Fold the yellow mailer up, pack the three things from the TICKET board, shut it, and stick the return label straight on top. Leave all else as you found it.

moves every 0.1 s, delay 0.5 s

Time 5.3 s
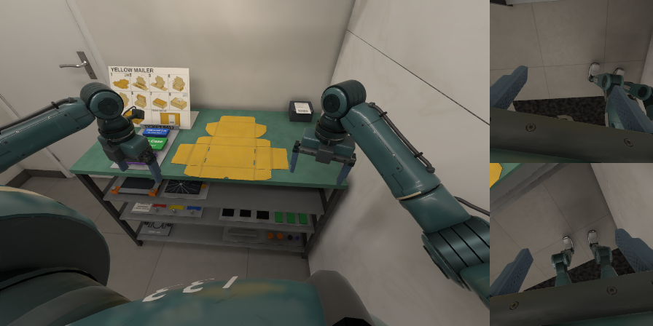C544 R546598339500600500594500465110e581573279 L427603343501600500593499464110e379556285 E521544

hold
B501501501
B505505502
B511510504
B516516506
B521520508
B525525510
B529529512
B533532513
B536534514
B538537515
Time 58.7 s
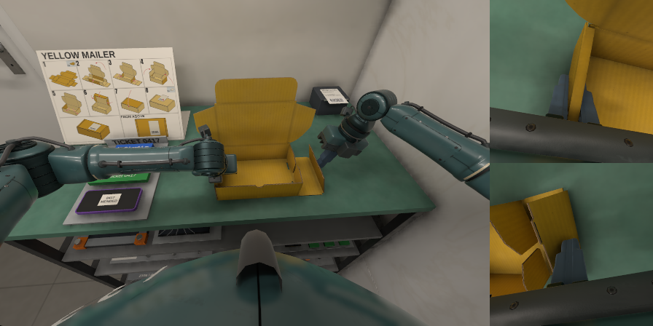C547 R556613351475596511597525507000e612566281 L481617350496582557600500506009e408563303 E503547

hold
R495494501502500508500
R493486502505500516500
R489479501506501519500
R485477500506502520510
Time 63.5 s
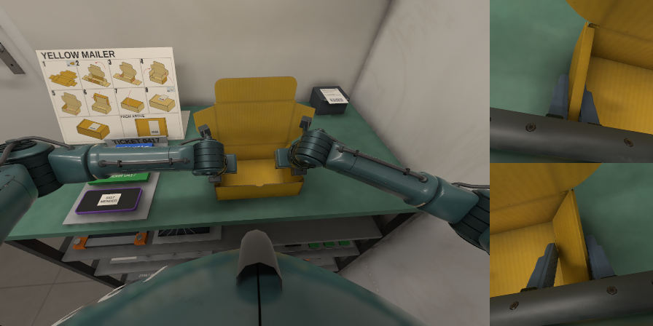C547 R532612353504581559599490507037e597575289 L481616350496582557600500507009e408563303 E503547

R501500501499501514490
R500500502499501513491
R501500502499501507493
R501500502500501502500
hold
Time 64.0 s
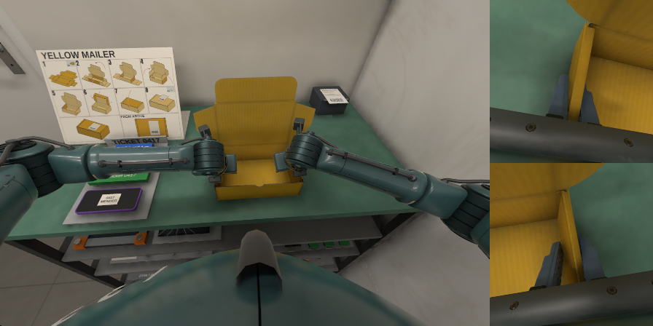C547 R535612353507580559599485508019e599574287 L481616350496582557600500506009e408563303 E503547

hold
R501499502500500500497
hold
R501504501
R501510500e502500497
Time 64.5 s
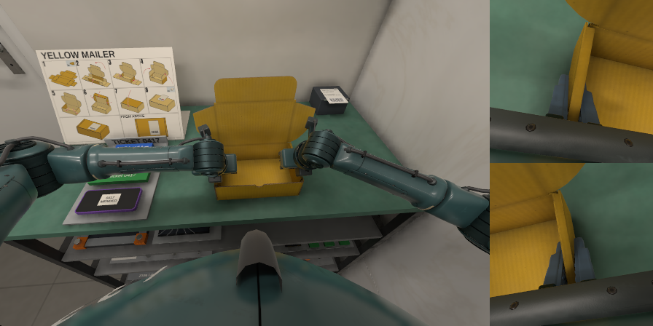C547 R534612353495582558600500508009e602575284 L481616350497582557600500506009e408563303 E503547

R500514500
R500518499
R501523498
R501530498
R501530498
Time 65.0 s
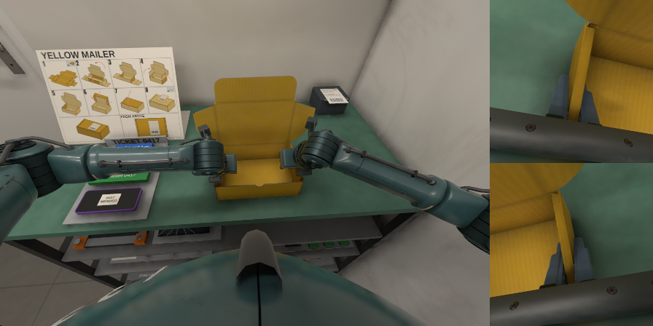C547 R534613353496581558600500508009e602575284 L481616350497582557600500506009e408563303 E503547

R501528497
hold
hold
R500526498497499500505
R500525498498500500507
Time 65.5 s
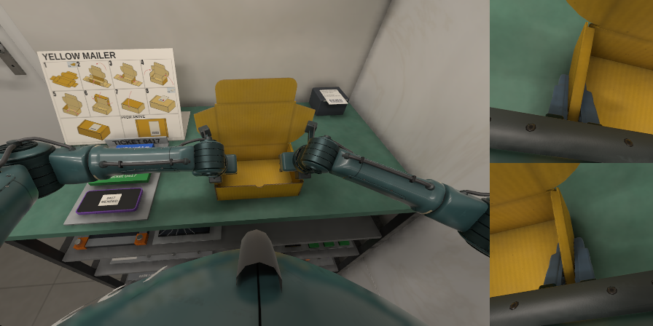C547 R535615354496580560600500507009e603576284 L481617350497582557600500506009e409564303 E503547

hold
hold
hold
hold
Re503502497
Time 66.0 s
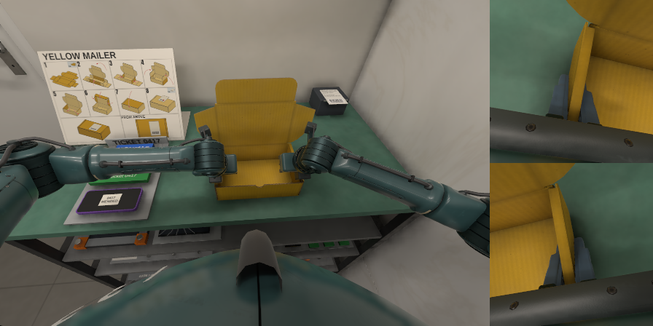C547 R535616354496582557600500508010e602576284 L481617350497582557600500506009e409564303 E503547

Re505492502
Re506486505
Re505483506
Re504483506
Re502484506
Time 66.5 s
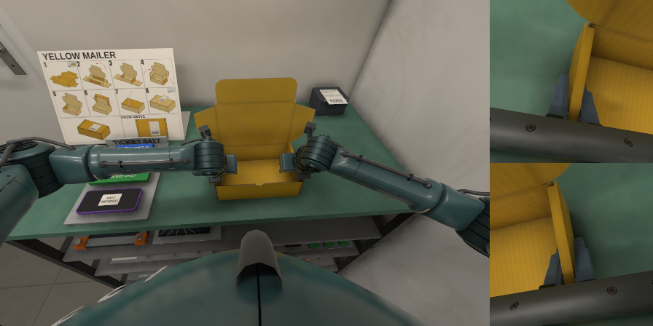C547 R535616354496582557600500507009e602575285 L481617350497582557600500506009e409564303 E503547

Re501489504
hold
hold
hold
R500511500501500501515 L499506501501500500515
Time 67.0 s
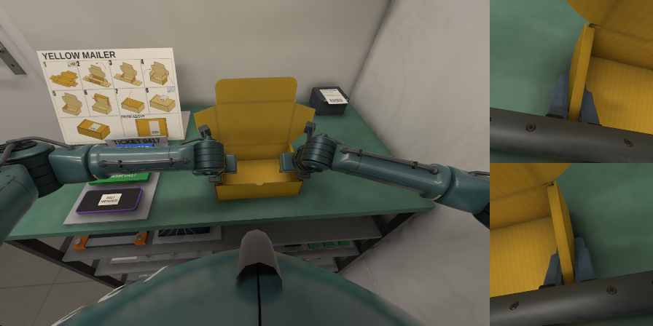C547 R535616354496582557600500507009e604563290 L481617350497582557600500506009e408563303 E503547

R500499499 L499500499501500500521
R501483491e508493496 L500485490
R501467480e513485494 L500469479502500500518e495487502
R504456472e516480492 L500458471e494483502
R507457473e515480491 L496459470501499500505e494484501
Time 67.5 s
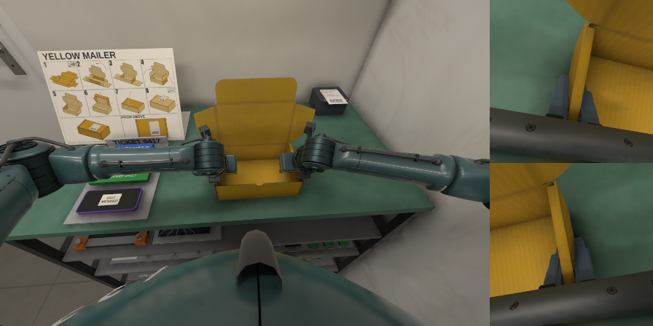C547 R534616353496583556600500508012e605560291 L481617350497582557600500506011e408563303 E503547

R508468482497504503500 L490469476499494498500e493490498
R507482491493508506500 L483480484497489496503e490494495
R506492498490512508500 L477491491495484495500e487496493
R504496500489513509500 L474496494495482495504e485499491
R503496500489513509500 L472498496495482494500
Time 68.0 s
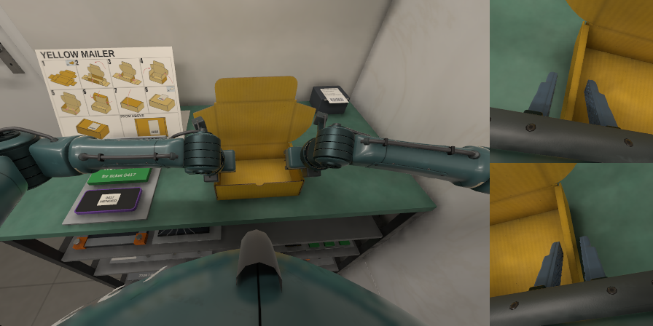C547 R536600343495582558600500508024e611553287 L480601339496582558600500507043e406557303 E503547

R503497500489513509500 L471499496495482494504
R504497500489513509500 L470500496495482494500
R504498500489514510500 L470501496494482494504
R504497500490514510500 L470503495494481494500
R504497501489513509500 L471504495495481494504
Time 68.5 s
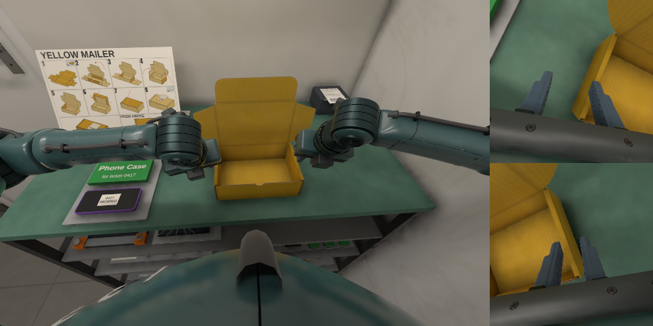C547 R539594340494589545598513487024e612550286 L468595333490586550594492533050e398556298 E503547

R505497501489513509500 L471506494495482495500
R504497501489513509500 L472506494495482494503
R505498501489513509500 L472508493495482494500
R505497501489513510500 L472508493495482494504
R505497502490514510500 L472509492494482494500
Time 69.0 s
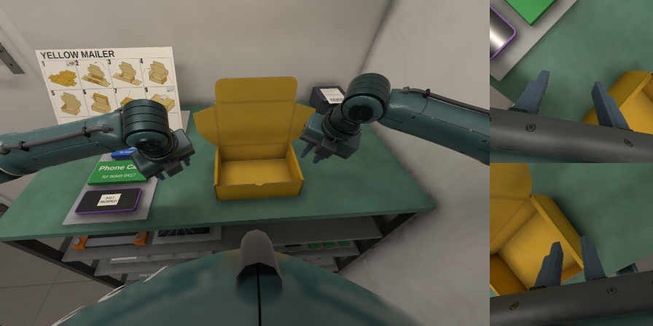C547 R541592340487595529589524460024e613550285 L453596331486592537577487563061e388556290 E503547

R505498502490514509500 L472509493495481494504
R506498502489513509500 L472510492495481494500
R506497502489513509500 L472509493495482494504
R506497502489513509500 L472509493494482494500
R505498502489513509500 L472509493494482494504
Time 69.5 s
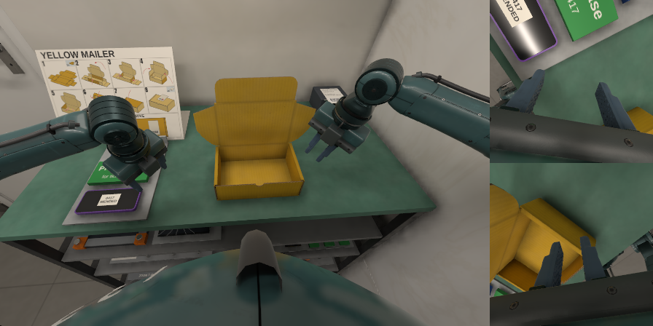C547 R544590341475596514571528436024e614551284 L438600328486596523551487585068e379555278 E503547

R505498502489513510500 L472509492495482494500
R506498502490513510500 L473509492495482495503
R506497502490513509500 L473508493495482495500
R506498502489513509500e504500495 L476507494496484495500
R505497502489513509500 L484505496498490496500
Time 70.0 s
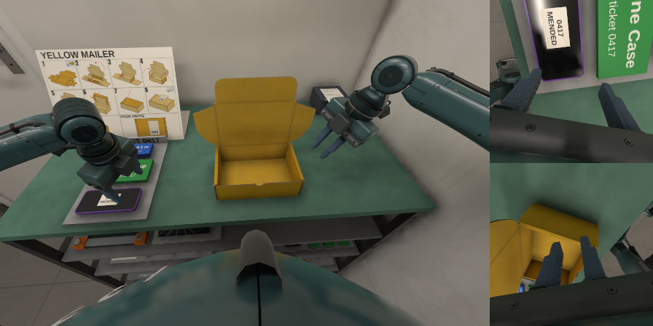C547 R547589342462592503549523416024e615552283 L423605324492599509519492598080e372551266 E503547

R506497502489514509500
R506498502489514510500 L500500500499500500500
R506498502490512509500
R503499501494507506500
R501499500498503502500
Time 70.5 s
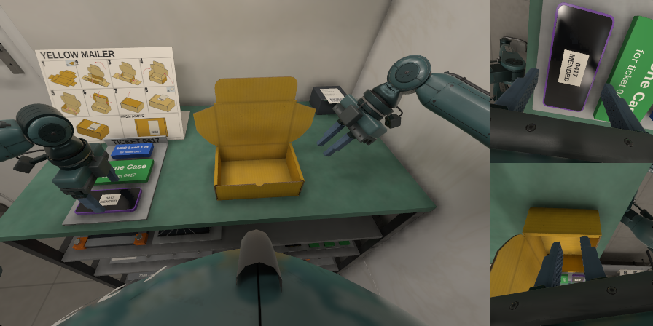C547 R550588343446584496525512404024e617553280 L411609320500600501491499600083e368547257 E503547

hold
R500500500
hold
hold
L500500499
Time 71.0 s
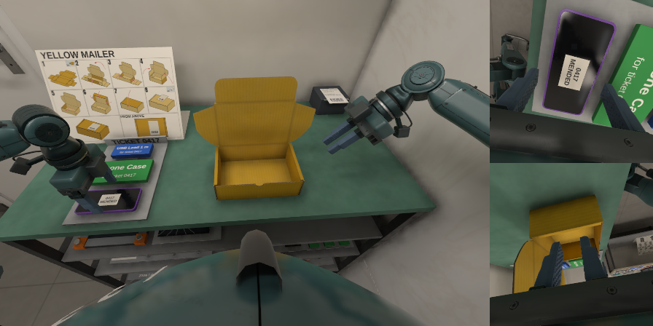C547 R552587344436576495508500400024e618555278 L410609320500600500491500600083e368547257 E503547

R499499499 L500499499
hold
R500499500
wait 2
L499508501500501500500
L499515502500503500500
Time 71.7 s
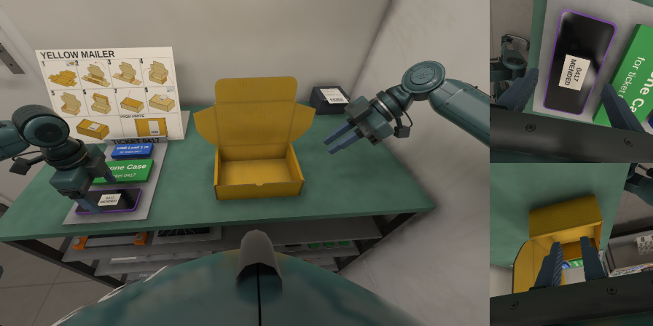C547 R551586343436577495508500400024e618555278 L410609320500600500491500600083e368547257 E503547

L500520502
L500519501
L500513500
hold
hold
L500500500500500500496
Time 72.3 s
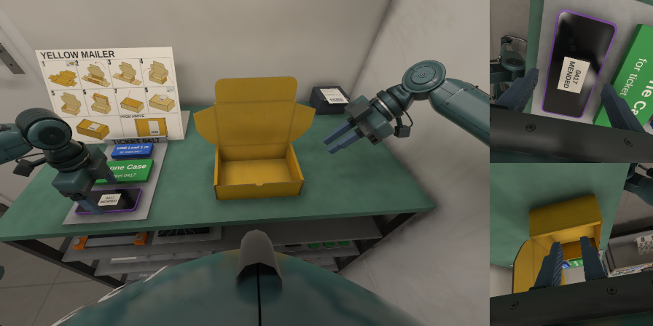C547 R552586344436577495508500400024e618555278 L410613321500600500493500600083e369549258 E503547

hold
hold
L500500500500500500496
hold
L500500500500500500496
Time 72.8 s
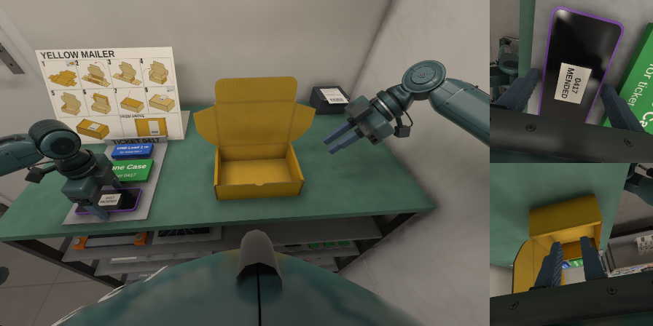C547 R552586344436577495508500400024e618555278 L410617321500600500494500600083e369550258 E503547

hold
L500500500500500500496
hold
L500500500500500500496
hold
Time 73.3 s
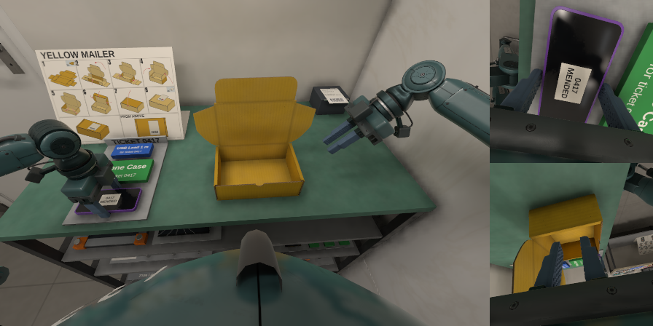C547 R552586344436577495508500400024e618555278 L410617321500600500494500600072e369550258 E503547

hold
L503485501
L509470502e500493504
L522463506
L535468510
L545476514500500500500
L550484517
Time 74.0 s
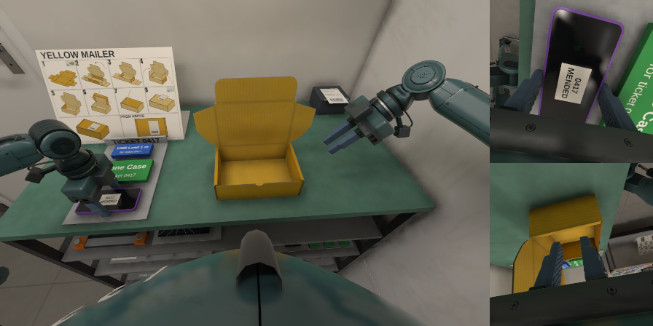C547 R552586343436577495508500400024e618555278 L411615321500600499493501600071e369549258 E503547

L552488518
L552489518
L552490517e534506542
L553492515e537503540
L554495514
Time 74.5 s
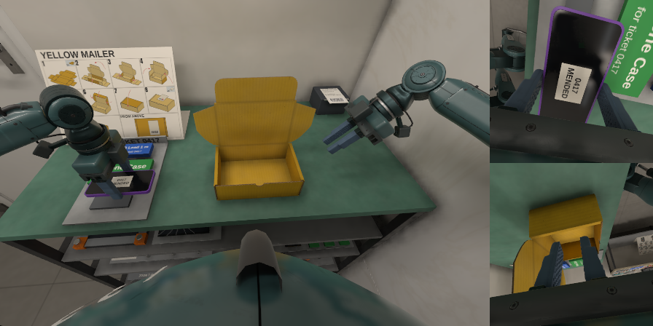C547 R552586344436577495508500400024e618555278 L429601326500600500493500600071e375552273 E503547

L555497512
L555499511
L555499510
L555500510501499500500
L556499509e549497521
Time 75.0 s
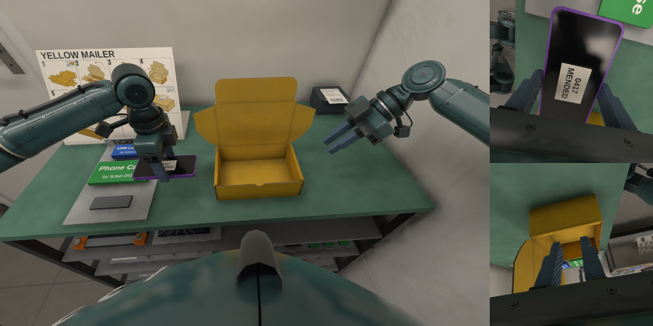C547 R552586344436577495508500400024e618555278 L457596335500600500493500600071e394556294 E503547

L555500510e551495518
L554501510e551495514
L548508508e544499508
L539517507
L524533505
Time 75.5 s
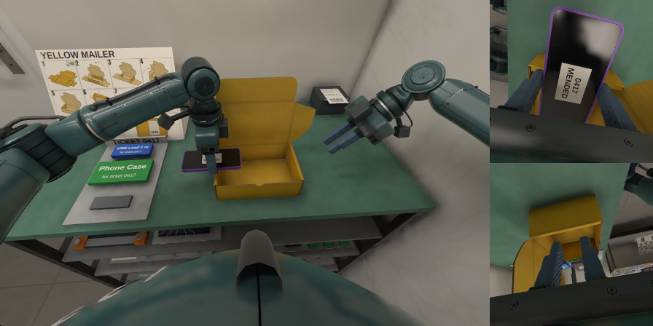C547 R552586344436577495508500400024e618555278 L486596340500600500492500600071e418558308 E503547

L512545502
L503546500
L500536500
L499524500
L499513500
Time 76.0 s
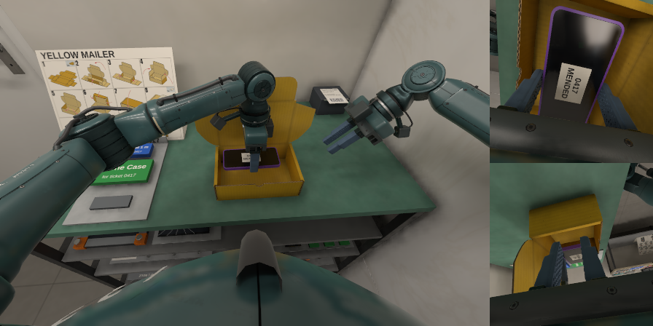C547 R552586344436577495508500400024e618555278 L508603344500600500492500600071e439559312 E503547

L500506500
hold
hold
L500500501500500500500
hold
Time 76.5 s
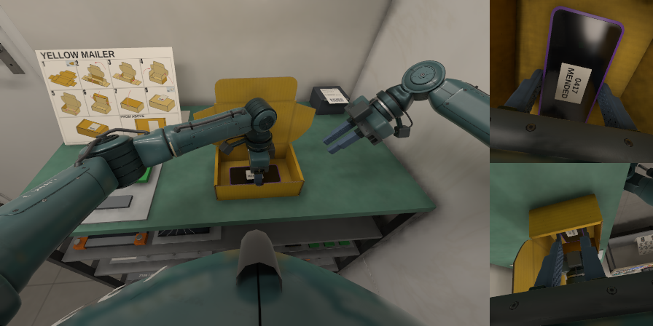C547 R552586344436577495508500400024e618555278 L509619344500600501492499600071e441566310 E503547

hold
hold
hold
L500501500500500500514
hold
hold
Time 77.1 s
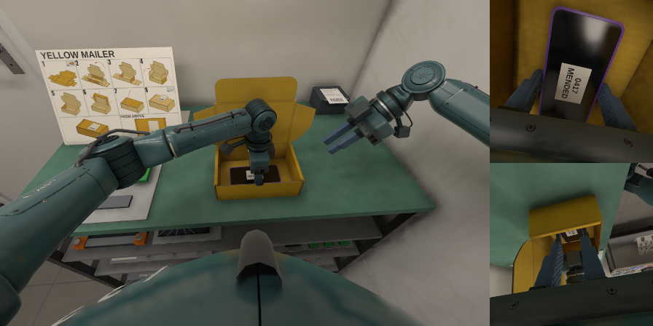C547 R552586344436577495508500400024e618555278 L509619344500600501492499600071e441566310 E503547

hold
L500495499
L500479498499500500500
L499462499
L496453499
L488455498
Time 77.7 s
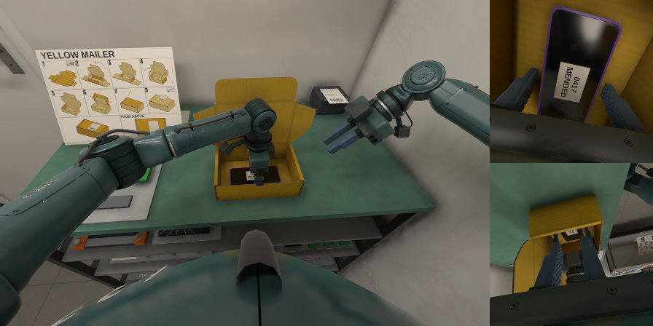C547 R552586344436577495508500400024e618555278 L509619344500600501492499600084e441566310 E503547

L473466495e475486502
L460481493500500501503e461492497
L450492491
L445498490
L443500489499500500500
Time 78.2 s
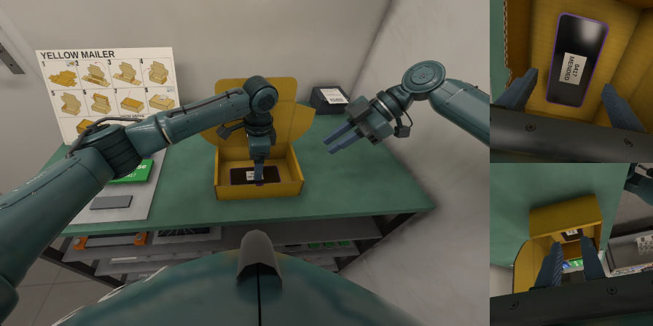C547 R552586344436577495508500400024e618555278 L507602343500600500492500600085e438560312 E503547

L443500489
L443501489
L444501491499500500504
L444503495e457494471
L444506500e461493470
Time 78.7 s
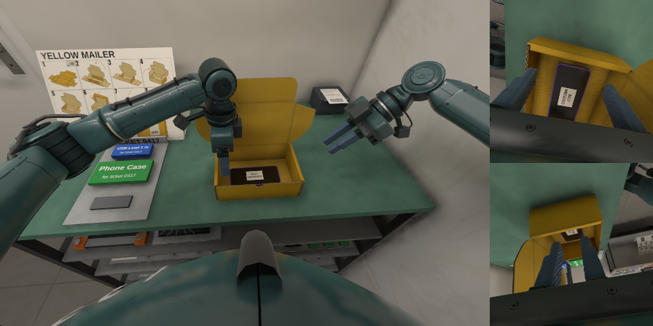C547 R552587344436577495508500400024e618555278 L482597339500600501492499600088e415559306 E503547

L444510505e467494471
L445512510e473495473
L446513512
L446513513500499500504
L446513513
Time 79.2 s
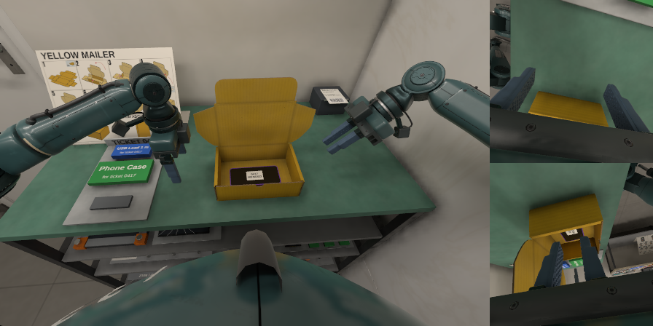C547 R552587344436577495508500400024e618555278 L452598336500600500492500600092e391558292 E503547

L448512513501500500503
L454510511
L465508508
L481504504
hold
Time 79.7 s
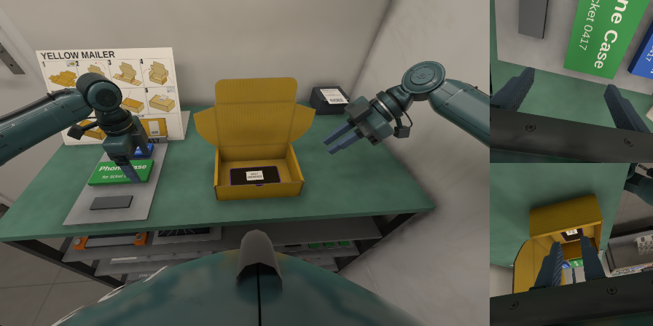C547 R552587344436577495508500400024e618555278 L423605341501600499492501600096e380556279 E503547

hold
L501508501
L500515502500501500500
L500521502
L500520501500501500500
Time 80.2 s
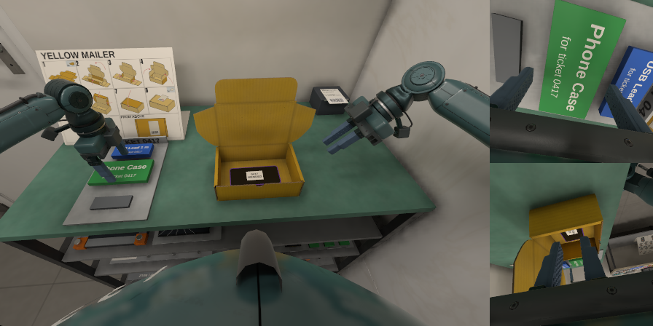C547 R552587344436577495508500400024e618555278 L409608345500600500492500600096e377555275 E503547

L500514500
hold
L500500500
L500500500500500500496
L500500500
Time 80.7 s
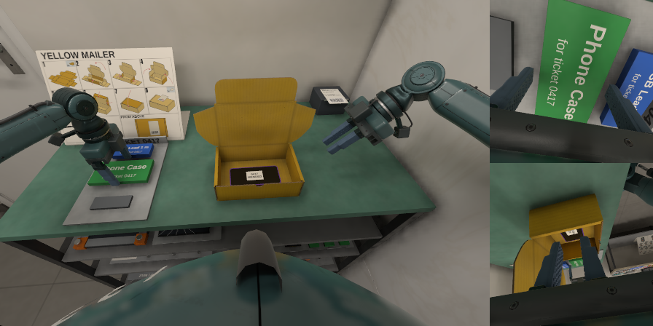C547 R552587344436577495508500400024e618555278 L409616345500600500493500600096e378557275 E503547

L500500500500500500496
hold
L500500500500500500496
hold
L500500500500500500496
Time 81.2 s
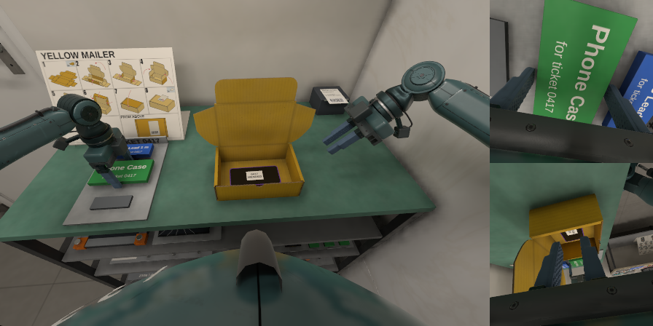C547 R552587344436577495508500400024e618555278 L408617345500600500493500600092e378558275 E503547

hold
L500500500500500500496
hold
L500499500500500500496
hold
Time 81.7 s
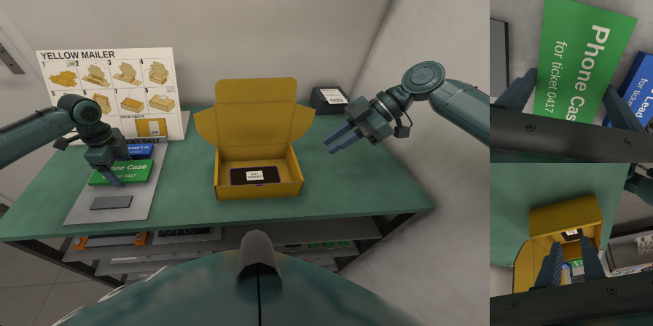C547 R552587344436577495508500400024e618555278 L409617345500600500493500600083e378558275 E503547

hold
L500500500
L501498500
L504486500
L510472499e499490503
L521466495e500489505
L534468491
L545477488
L550485486
L552490485
